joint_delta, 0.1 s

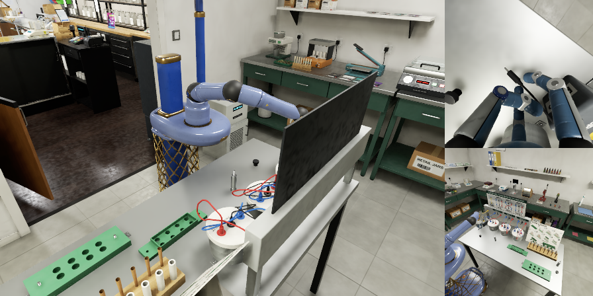R joints -161 -69 -121 77 -55 72 44, 582 126 29, -11 1 -99, 99 1 -11, 26, tips 0 28 102, 15 9 146, -15 9 146. Torso joints 580. Base. Camera 1104 -984 794, -56 65 -51, 75 66 2

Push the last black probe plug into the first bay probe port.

R503501500505500498502499t500500500i500500500m500500500 B500500500
